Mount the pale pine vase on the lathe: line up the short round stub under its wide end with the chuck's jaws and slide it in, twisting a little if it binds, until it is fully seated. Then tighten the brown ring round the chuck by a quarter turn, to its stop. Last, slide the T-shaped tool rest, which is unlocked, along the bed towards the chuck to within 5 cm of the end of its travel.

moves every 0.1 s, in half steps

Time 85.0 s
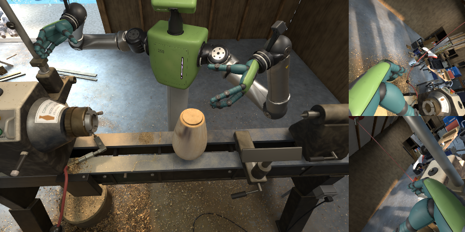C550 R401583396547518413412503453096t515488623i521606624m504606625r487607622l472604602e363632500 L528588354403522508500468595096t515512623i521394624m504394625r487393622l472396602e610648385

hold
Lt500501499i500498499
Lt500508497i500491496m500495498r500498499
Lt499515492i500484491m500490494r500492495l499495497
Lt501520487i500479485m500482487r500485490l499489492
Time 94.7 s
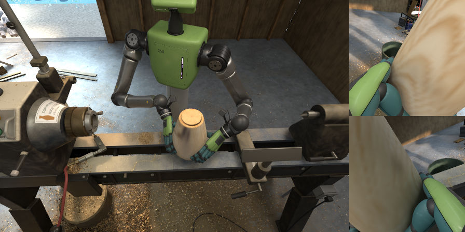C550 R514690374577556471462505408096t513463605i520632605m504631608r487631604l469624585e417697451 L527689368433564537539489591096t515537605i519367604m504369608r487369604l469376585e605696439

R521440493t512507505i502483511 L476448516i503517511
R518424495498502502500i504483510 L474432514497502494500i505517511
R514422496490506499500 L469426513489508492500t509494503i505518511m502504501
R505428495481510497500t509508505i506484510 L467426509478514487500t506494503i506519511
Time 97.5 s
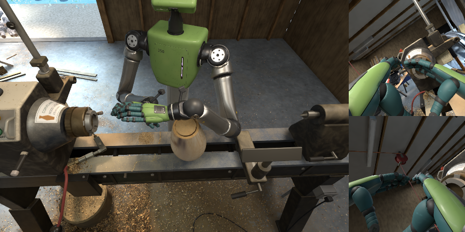C550 R463641362515490402428431496096t515464606i521629607m504631608r487631604l469624585e420703463 L464640361434575505575565509096t515537606i521370607m504370608r487369604l469376585e568680382

R455508498497524519500 L453514497499524518500
R458508502499526518500 L455514498501524520500
R462508504501524518500 L460512500501524520500
R464510505503524518500 L464512501501524520500
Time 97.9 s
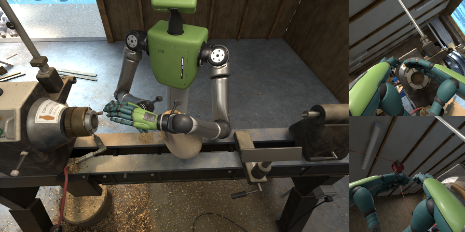C550 R453643362498489401439421509096t515464606i521629607m504631608r487631604l469624585e417703465 L454642361426565517565576495096t515537606i521370607m504370608r487369604l469376585e558684384

R469510507503524520500 L466514503503524518500
R471512506503524520500 L464522505505526518500
R471514508505524518500 L463524507505526519500
R475512510505524518500 L469520511505524520500
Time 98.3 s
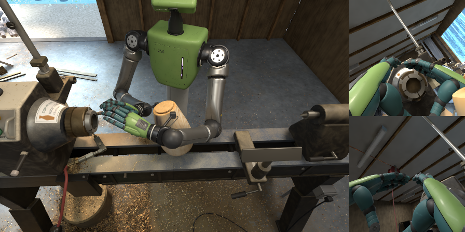C550 R446645364482491402454413517096t515464606i521629607m504631608r487631604l469624585e415703468 L447644363422553533552584486096t515537606i521370607m504370608r487369604l469376585e547687387

R480512513505524519500 L475518512507524517500
R480512513505524519500 L474520514507524517500
R482512515505524519500 L476518516507524519500
R498500500500500500500 L498500500500500500500
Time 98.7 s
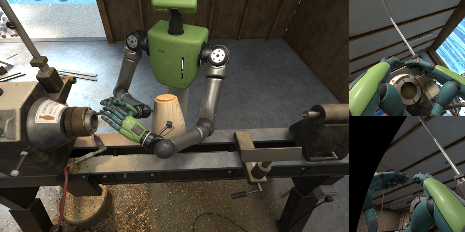C550 R442647366468490406468407520096t515464606i521629607m504631608r487631604l469624585e414703471 L444646364422544544541590482096t515537606i521370607m504370608r487369604l469376585e540688389

hold
hold
R500500500
L500500500
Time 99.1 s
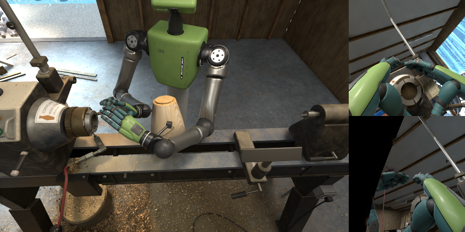C550 R443647366470491405466408520096t515464606i521629607m504631608r487631604l469624585e414703470 L444646364422544544541590482096t515537606i521370607m504370608r487369604l469376585e539687389

hold
hold
L500500500
R500500500
hold
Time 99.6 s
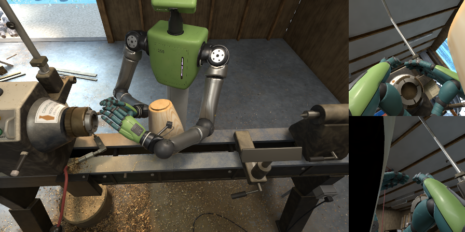C550 R443647366470491405466408520096t515464606i521629607m504631608r487631604l469624585e414703470 L444646364422544544541590482096t515537606i521370607m504370608r487369604l469376585e539687389

L504498497e509494493
L505496493e516490487
L506494489e516488486
L508494489e516488486
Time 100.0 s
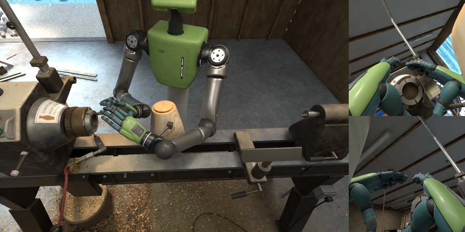C550 R443647366470491405466408520096t515464606i521629607m504631608r487631604l469624585e414703470 L444645363422544544540590482096t515537606i521370607m504370608r487369604l469376585e542686386

L510492486e516486486
L510492486e514488486
L510494486
L510494486
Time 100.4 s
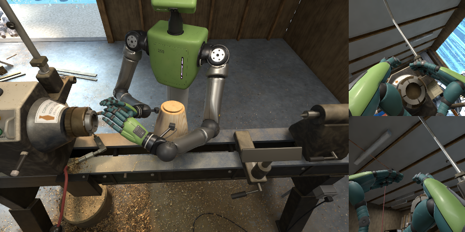C550 R443647366470491405466408520096t515464606i521629607m504631608r487631604l469624585e414703470 L447644360422544544541590482096t515537606i521370607m504370608r487369604l469376585e545683384

L510492486
L510492486
L510494486
L510494486
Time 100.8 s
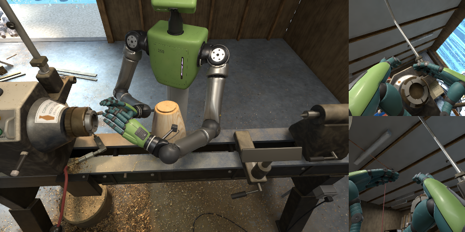C550 R443647366470491405466408520096t515464606i521629607m504631608r487631604l469624585e414703470 L449642357422544544541590482096t515537606i521370607m504370608r487369604l469376585e545682382

L510492486
L510492486
L510492486
L514492484
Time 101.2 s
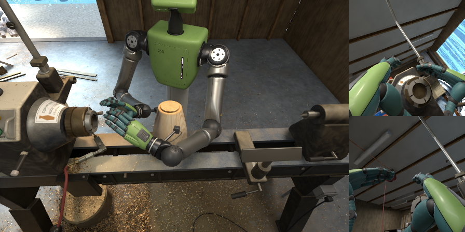C550 R443647366470491405466408520096t515464606i521629607m504631608r487631604l469624585e414703470 L451640354422544544541590482096t515537606i521370607m504370608r487369604l469376585e546680381

L515490480
L519488475
L524484470
L527482466
